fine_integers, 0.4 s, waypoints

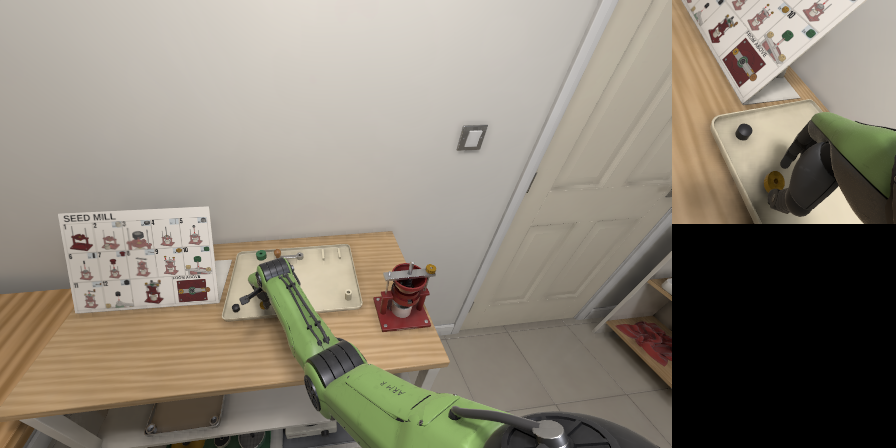R 691 -84 896, 0 0 -100, 99 17 0, 18, tips 15 24 124, 15 69 125, 6 44 74, -10 40 67. Base. Camera 127 -40 1581, 71 -36 -61, -46 -89 0
69136,-8411,89619,-20271,-23983,34,1750,1507,2388,12414,1505,6897,12513,648,4379,7419,-1001,4013,6650,0,0,0

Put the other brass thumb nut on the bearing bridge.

69190,-8404,88022,-20267,-23999,25,1760,1517,2413,12456,1535,6851,12551,658,4376,7337,-1001,4015,6677,-1,0,4
